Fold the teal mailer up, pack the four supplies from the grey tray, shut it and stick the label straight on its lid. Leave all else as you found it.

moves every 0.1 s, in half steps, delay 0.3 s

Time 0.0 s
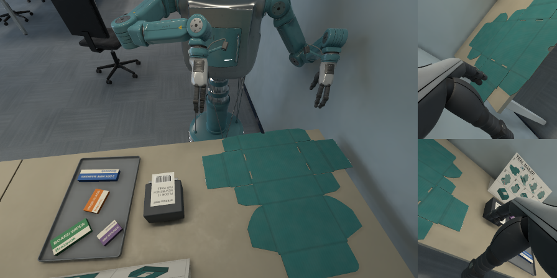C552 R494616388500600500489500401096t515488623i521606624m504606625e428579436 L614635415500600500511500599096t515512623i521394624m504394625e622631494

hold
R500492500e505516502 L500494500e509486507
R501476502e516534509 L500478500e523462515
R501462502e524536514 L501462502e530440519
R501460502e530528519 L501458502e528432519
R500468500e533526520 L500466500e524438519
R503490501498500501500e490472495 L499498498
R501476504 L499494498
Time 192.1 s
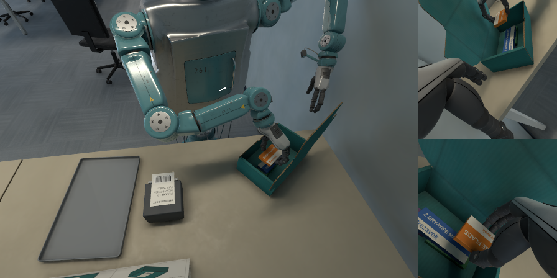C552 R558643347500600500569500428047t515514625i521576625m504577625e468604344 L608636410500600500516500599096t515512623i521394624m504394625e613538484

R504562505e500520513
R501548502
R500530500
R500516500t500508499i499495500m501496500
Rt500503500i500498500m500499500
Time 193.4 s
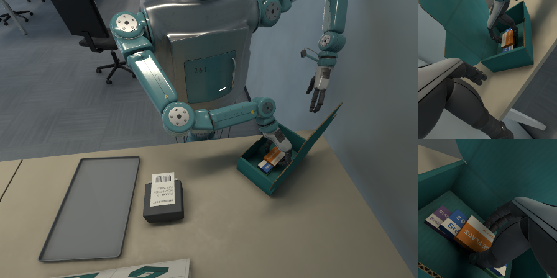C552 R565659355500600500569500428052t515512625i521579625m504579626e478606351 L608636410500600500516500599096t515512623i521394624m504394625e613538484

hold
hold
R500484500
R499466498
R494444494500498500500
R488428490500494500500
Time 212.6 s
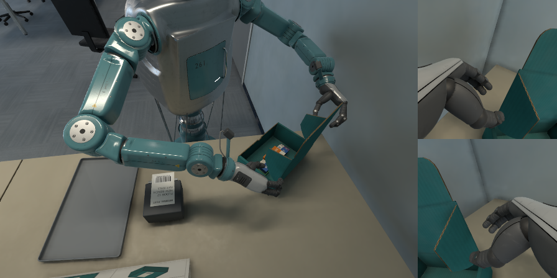C552 R544630318570556544556496417052t515513625i521580626m504580625e427596327 L604625372451555432421505561045t515483624i521423626m504423625e597602490

R504540535477508502500 L491406499489480453500
R508530523488504502500 L491404499490478450500
R509520514 L489406498490478450500
L485416488490480450500
L483432476490480450500
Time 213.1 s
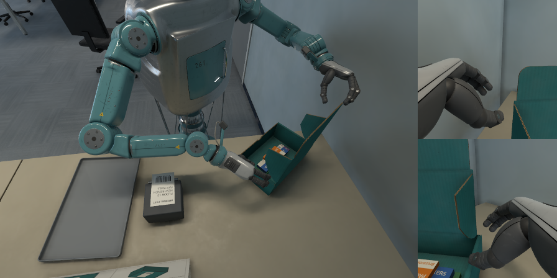C552 R541641328570568522549476416056t515511625i521582626m504583625e422613339 L605603374486562423421540547043t515482624i521424626m504424625e595605493

L480450463490480450500e487526428
R500502500 L478464451490480450500e478528423
L476474445492480450500e471530421
L474476441490480448500e467528422
L474478441490480448500e467522427
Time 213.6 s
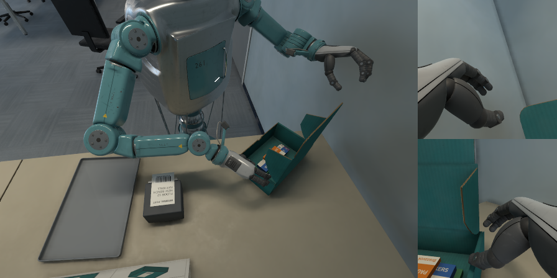C552 R542642329570569521549476416056t515511625i521582626m504583625e423616341 L602584368528552419442576528043t515482624i521424626m504424625e593610479

L474480441490480450500e466512431
R500498500 L471484444493482458500e468506437
L468494448495486468500e471504444
L466506455495492481500
L465514464498498490500
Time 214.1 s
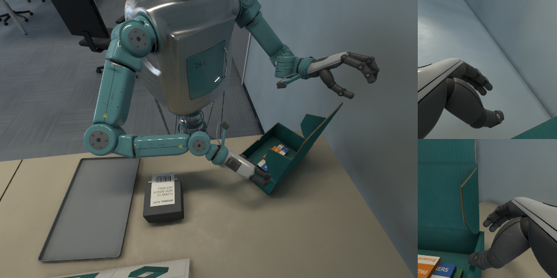C552 R542642329570569521549476416056t515511625i521582626m504583625e424616341 L596577352561524425479597513043t515482624i521424626m504424625e585617459

L471516474
L481512483
L493506492
hold
L500500500
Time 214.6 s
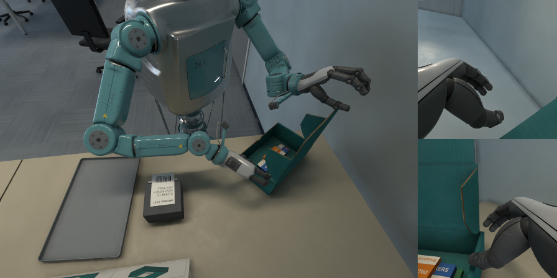C552 R542642329570569521549476416056t515511625i521582626m504583625e424616341 L588579342567514427491599510043t515482624i521424626m504424625e577618447

hold
R500502500
R499508498 L503502497500498500500
R499514498500498500500 L507506495
R499516498 L505510496500498500500
R500516500 L502514499
R500514500 L500514500
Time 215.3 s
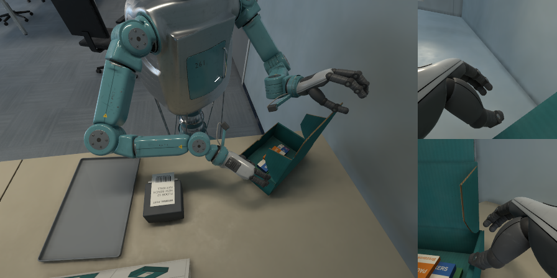C552 R542644329570569521549476416056t515511625i521582626m504583625e423616341 L588580341568514428491599510043t515482624i521424626m504424625e576618446

R501516502 L500514500
R503516501t497499500 L497514503
Rt496498500 L491514510t500502501
Rt495498500 L487514516t500505501
Rt494497500 L483516519t501507501
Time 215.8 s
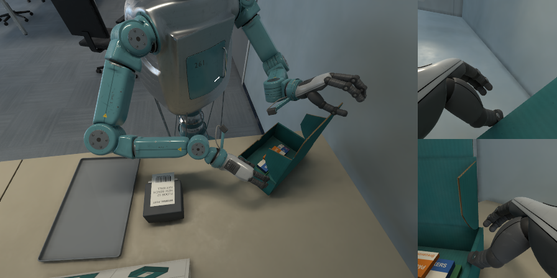C552 R541645328570568522550476417055t518512624i521582626m504583625e423616341 L588582341568514428491599510040t515479624i521424626m504424625e575619446

Rt493497500 L483516517t501509501e498510513
L486518514500500500500t500511501e500508513
Rt492496500 L489518510t501513501
Rt492496500 L490520508497500499500t501515500
Rt491495500 L489522510496500495500t501516500
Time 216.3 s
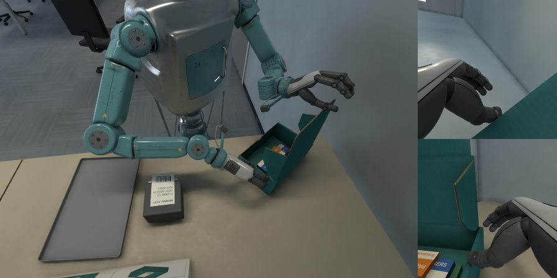C552 R541645329569568523550477417055t518513624i521582626m504583625e423616341 L583584346568513428491599510036t515475624i521424626m504424625e574621449

L484526514495500493500t501518500
Rt491495500 L481534518496500495500t501521500
L480544520t501523501
Rt490494499 L480556520503500501500t501526501
L481564518506500506500t501527500
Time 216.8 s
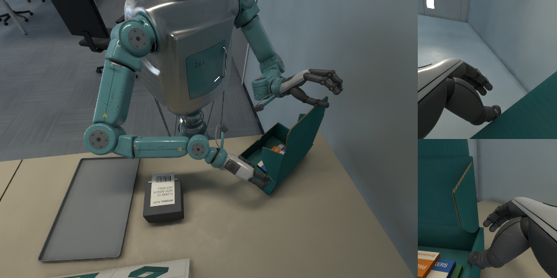C552 R542645329570568523550477417055t517513624i521582626m504583625e423616341 L579585351569508428495600506033t515472623i521424626m504424625e574624452

Rt490493499 L484556514511500513500t502518499e486516520
L487550511519500518500t502510499
Rt489494499 L494536506522498520500t500503500
L499526503523498522500t500499500
L500520500523500522500t499497500
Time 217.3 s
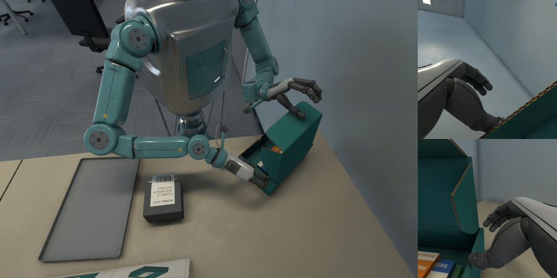C552 R542645328570568523550477416056t517512624i521582626m504583625e423616341 L573597357567517428488598512057t516495624i521424626m504424625e570629458

Rt489494499 L501518502523500522500t499497500
L503518497523500522500t499499500
L508520493523500522500t499500500
Rt490493499 L509520490523500523500t499502500e501492478
L511520490525500523500t499504501
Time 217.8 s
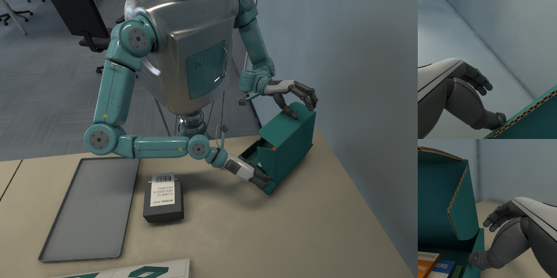C552 R542645329570568523550477416056t515512624i521582626m504583625e424616341 L572603358562544435469590532047t516486624i521424626m504424625e567631459

L513520489525500523500
L512522487525500523500
L512526487525500523500t498512502
L514528486525498523500t498514502
Rt491492500 L513530489528498524500t498515502
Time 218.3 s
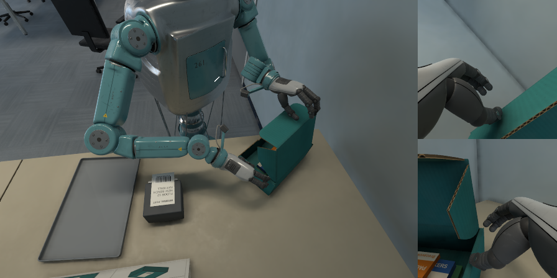C552 R542645329570568522550477416056t514512624i521582626m504583625e424616341 L573607357550569447452573549037t516476623i521424626m504424625e566629453

L511532490526500525500t498514501
Rt491492499 L508524493516500515500
hold
Rt492492499 Lt500502500
Rt492492499 Lt500499500
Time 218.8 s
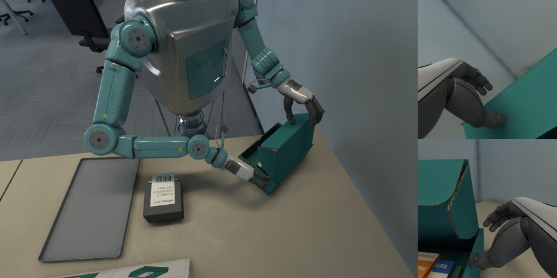C552 R542645328570568522550477416056t514511625i521582626m504583625e423616341 L574612355533587464439548563049t514488625i521424626m504424625e564626444

Lt500498500
Lt501496499
Lt501496499
Rt492492499 Lt501496499
Lt501497500
Rt492491499
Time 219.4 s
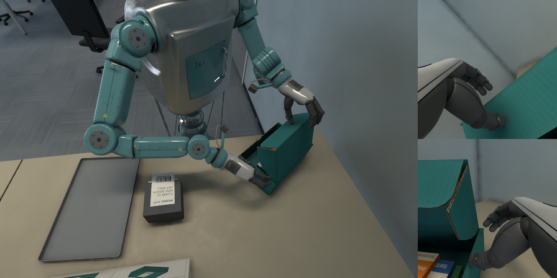C552 R542645328570568522550477416056t515511624i521582626m504583625e424616341 L574613355532588466439547564049t514488625i521424626m504424625e564625443

Lt501499501
hold
Rt493491499
L496518506506500506500e503500503
L485534516515500512500
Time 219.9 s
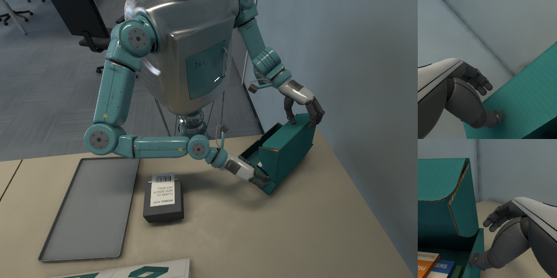C552 R542645328570568522550477416056t515511624i521582626m504583625e424616341 L574613356532588466439547564042t515481624i521424626m504424625e564625443

L475548526509500507500t501503501
L468556535497500497500
L465564538487500488500
L466572536482500481500
L472574529482500481500
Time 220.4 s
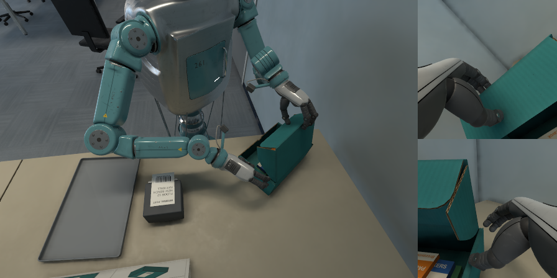C552 R542645328570568522550477416057t515511624i521582626m504583625e424616341 L571618359527592471437540566043t515481624i521424626m504424625e563627445

L480572522484500485500e491522569
L488562513490500491500
L494548506t501499499i500499499m500499500
L491532510503500503500t501501499i500498499m500497500
L485518516510500509500t501499499
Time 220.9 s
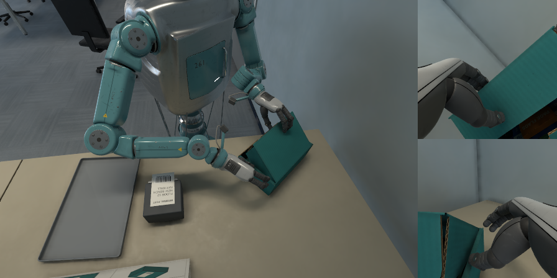C552 R542645328570568522550477416056t515511624i521582626m504583625e423616341 L563634368539582459443557559045t515484625i521424626m504424625e559636464

L480514520514500514500t501501500i501496500m500496501
L478516523517500517500t500501500m500498500
Rt492492499 L482520519520500520500
L487520511522500520500
L493520505519500518500i500501500m500503500e499498485
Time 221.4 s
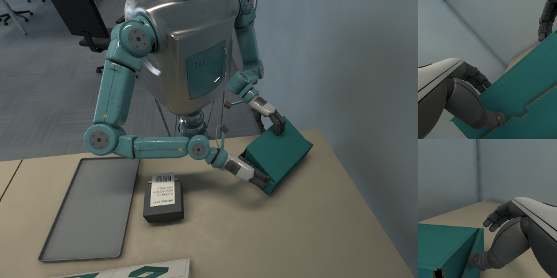C552 R542645328570568522550477416057t515510624i521582626m504583625e423616341 L559642372536586463441552562052t516486624i521419625m504418625e556638468

L499522503516500515500i499502500
L503520501512500510500m500504500
L500518500507500508500
L500516500504500505500m500504499
L500516500
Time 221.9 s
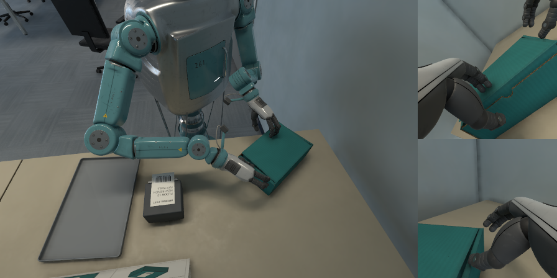C552 R542645328570568522550477416057t515511624i521582626m504583625e424616341 L555647376521595478434530569055t515487624i522418625m504417626e554638466

Rt492492499 L502510499
hold
hold
R498502501t497500501i500497500m500496500 L502494499m500503501
R493486498496502501500t499506501i500493500m500492500 L504480499503502503500t500497500i500503500
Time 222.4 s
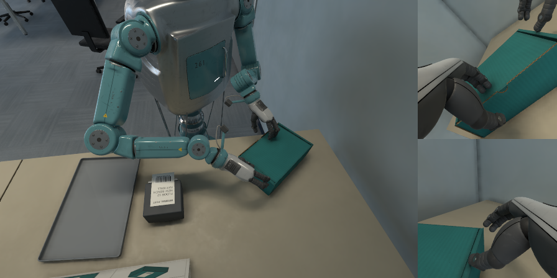C552 R542645328570568522550477416057t515511624i521582626m504583625e424616341 L555650376517597481433526570054t515487624i521419625m504419624e554638466

R483466495489504500500t500511500i500488500m500488500 L514462497503512501500t500492500i500508500m500507500
R471454498481508501500t502510500i500488500m500488500 L523454498504524501500t500488500i500512500m500511500
R456470503470516505500t501510500i500494500m500495500e469500515 L537462497507536502500t500489500i500512500m500512500
R448488508460522508500t501504500i500496500m500496500 L547476494509548501500t500490500i500505500m500506500
R443498512454524508500t501504500 L553484493511554500500t500498500i500505500m500505500
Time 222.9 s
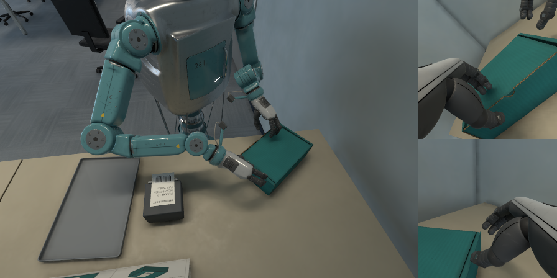C552 R539640327570570517548473417041t514517625i521573626m504573625e422615341 L557645376516597482438524575044t515483624i521424625m504424625e556637464

R441502513451526507500t501502499i500497499 L555486493511556500500t500497500
R440506511451526507500t501509498i500493498m500496499 L553484493509556501500t500498499m500502499
R440508511451526507500t500502500i500500499m500500499 L553484493510554503500t501486496i500509497m500505498
R441508513452528509500i500502501m500501500e481526552 L553486493511554502500t500499500i500501500m500501500
R443508512452528509500i500504501 L553486493511556502500t500492498i500506498m500503499
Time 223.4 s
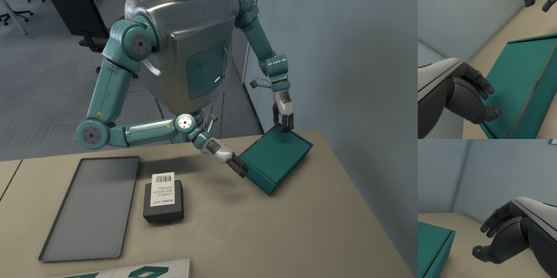C552 R524638328564573475534444424027t515525624i521567625m504568625e413619350 L570639374508599486478515596024t516473624i521434625m504435625e574628467

R447508511453526506500 L552486492509556501500t499506502i500496501m500498501
R448508510458522507500 L552486492509556501500i500497501
R460506508468516505500 L549488493511554500500
R476504504478512504500 L544488492509550501500t500502501
R490502502488506502500 L534490494507538502500
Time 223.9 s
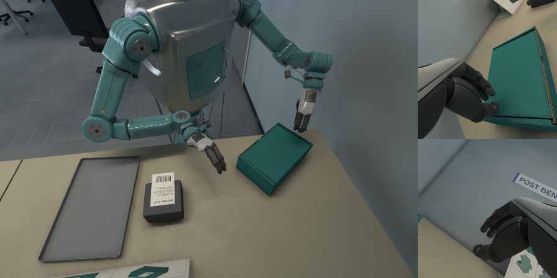C552 R508639330548556432523418448026t515526624i521568625m504568625e407625364 L584635372502600493529506596015t516467623i521438624m504437624e589614465

L523492498504526501500
L511496500502514499500
L504500499
hold
hold
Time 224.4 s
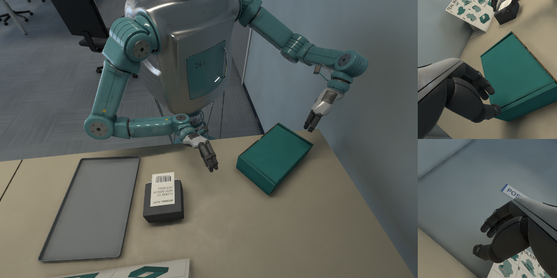C552 R503639331541547422522412459026t515526625i521568625m504568625e406627368 L594632371499600500561501580021t515471625i521435625m504435625e593603455

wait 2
B499501496
B496502483
R498500501 B491505467
B487507452
B484509442
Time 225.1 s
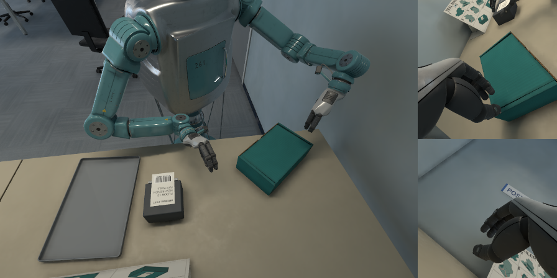C552 R502639331541547422522412459026t515526625i521568625m504568625e405627368 L593632371500600500561500579021t515471625i521435625m504435625e593603453

B483509437
B484509437
B485509441
B487508451
B491505466
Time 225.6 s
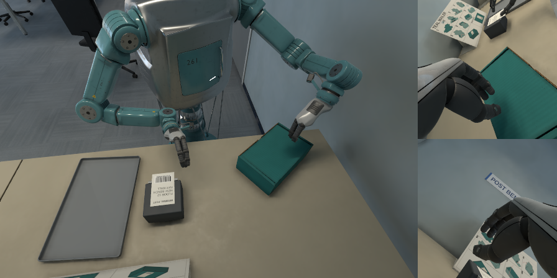C552 R478639336526547415514412455026t515526625i521568625m504568625e389627391 L575632358500600500575500566021t515471625i521435625m504435625e590603439

B496502483
hold
hold
hold
hold
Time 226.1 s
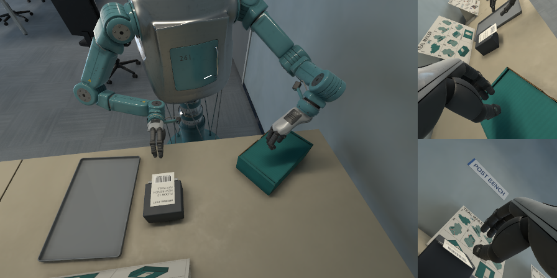C552 R458639344512547412506412454026t515526625i521568625m504568625e380627412 L557632350500600500585500553021t515471625i521435625m504435625e585603428

hold
R502524493
R505550485500502500500
R507560478
R507554472
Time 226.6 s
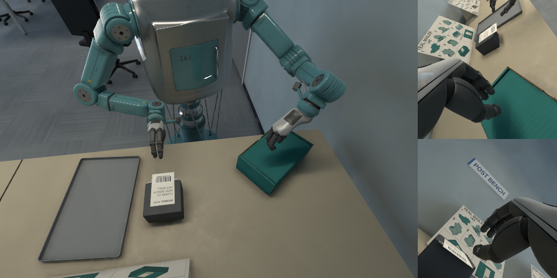C552 R458640343512547412506412454026t515526625i521568625m504568625e380627412 L558632350500600500585500553021t515471625i521435625m504435625e585603428

R507532466
R505510462
R503502467
R503500478
R502500489
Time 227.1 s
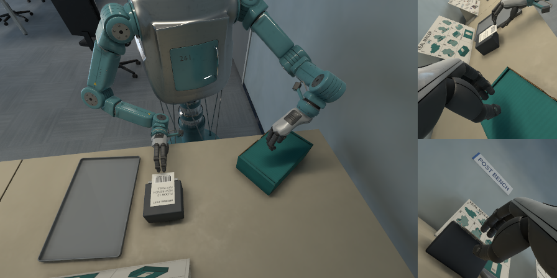C552 R460652336511547412506411454026t515526625i521568625m504568625e386630410 L558632350500600500585500553021t515471625i521435625m504435625e585603428

hold
hold
Rt500504500i500497500m500497500
Rt500506500i500495500m500495500
Rm500495500
Rt500505500i500495500m500495500
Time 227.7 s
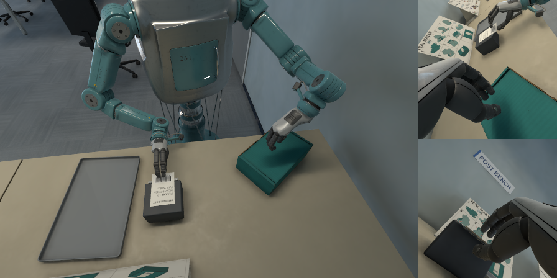C552 R460652332511547412506412454026t515526625i521568625m504568625e387631408 L558632350500600500585500553021t515471625i521435625m504435625e585603428

Rt500505500i500495500m500495500
Ri500495500m500495500
Rt500505500i500495500m500495500
Rt500505500i500495500m500495500
Rt500505500i500495500m500495500
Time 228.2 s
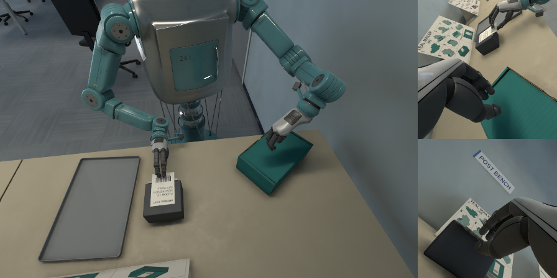C552 R460652332511547412506412454011t516534625i521560625m504560625e387631408 L558632350500600500585500553021t515471625i521435625m504435625e585603428

Rt500505500i500494500m500495500
Rt500502499i500498499m500499499
R499500498t500506497i499496498m500498498
Rt501511496i499495497m500498498
Ri499494497m500497498
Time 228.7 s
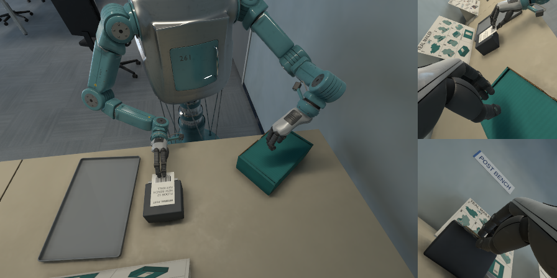C552 R460652332511547412506412454001t515538625i521554626m504555626e387631408 L558632350500600500585500553021t515471625i521435625m504435625e585603428

hold
Ri500493497m501496498
hold
hold
Rt500507497
hold
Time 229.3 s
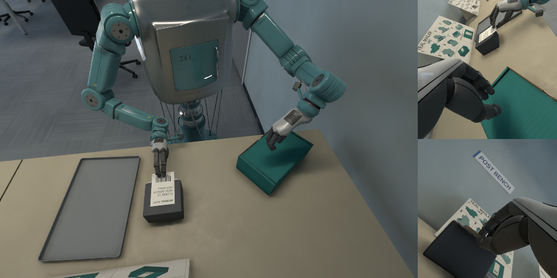C552 R460652331511547412506412454000t516541624i521554625m504555625e387631408 L558632350500600500585500553021t515471625i521435625m504435625e585603428

hold
R500496500
R501490502
R501480502
R501470502
R499458503
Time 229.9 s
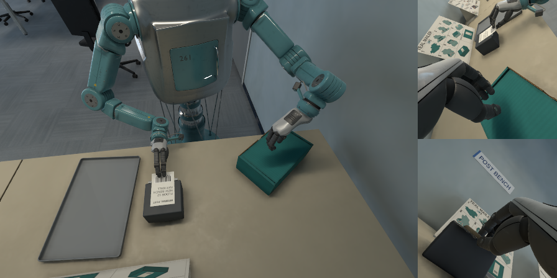C552 R460651331511547412506412454000t516541624i522554625m505554625e387631408 L558632350500600500585500553021t515471625i521435625m504435625e585603428

R499450503e488488490
R500444500e486488486
R502438499e491490486
R506438500
R517446505500496500500
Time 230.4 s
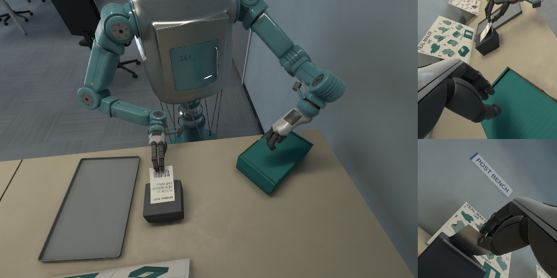C552 R460641332511547412506412453000t515542623i521553624m505554624e384629407 L558632350500600500585500553021t515471625i521435625m504435625e585603428

R540462511499490498500
R564476517499486498500
R580486522500482500500
R588494525500478500500e546520485
R590498525500478500500e547516483
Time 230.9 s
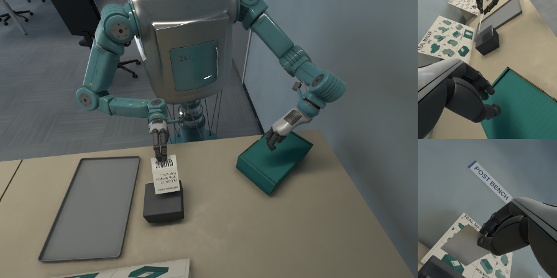C552 R467628333515547413508412454000t515542623i521553624m505554624e385628404 L558632350500600500585500553021t515471625i521435625m504435625e585603428

R582498521500480500500
R561498516500484500500
R540500511500488500500
R519500506
hold
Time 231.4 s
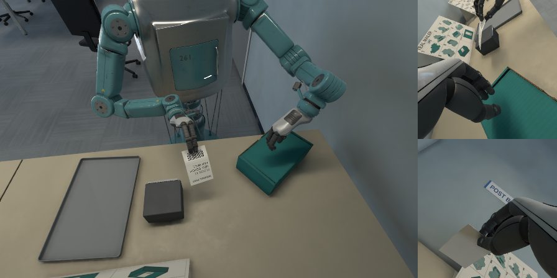C552 R490626339530547417516412456000t515542623i521553624m505554624e398634401 L558632350500600500585500553021t515471625i521435625m504435625e585602428

R500500500
hold
B500500501
B503499510
B507497525
B511495541
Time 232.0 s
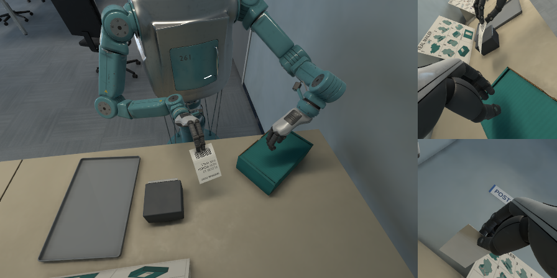C552 R494626341533547418518412457000t515542623i521553624m505554624e401635401 L558632350500600500585500553021t515471625i521435625m504435625e585603428

B515493554
Rt502507498i499495498 B517492562
B518493564
B517493562
B515494554
